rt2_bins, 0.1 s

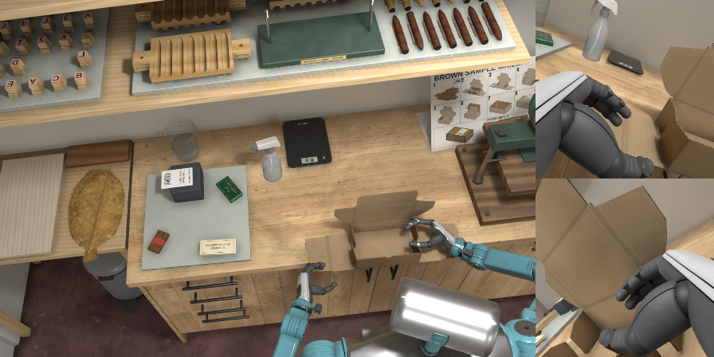R 489 -114 80, -2 99 -10, 99 4 14, 38, tips 16 20 124, 21 73 125, 4 73 125. L 382 177 82, 39 -82 -42, -91 -41 -4, 55, tips 15 -11 124, 21 -82 125, 4 -81 125. Base. Camera -240 290 1676, 54 2 -84, -8 -99 -8

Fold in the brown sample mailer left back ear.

0 128 128 128 128 128 128 147 128 128 128 128 128 128 128 128 128 127 137 120 119 125 134 108 128 128 128 128 128 128 128 128 128 128 128 128
